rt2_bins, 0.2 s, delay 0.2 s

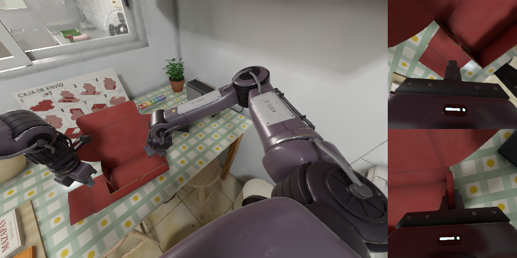R 554 -126 24, 50 1 -87, 1 -100 0, 9. L 507 142 91, 0 1 -100, -78 -63 -1, 0. Base. Camera 119 -45 592, 58 -39 -72, -56 -83 0

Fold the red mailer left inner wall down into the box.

0 128 128 126 128 128 128 237 128 128 128 128 128 128 248 128 128 128
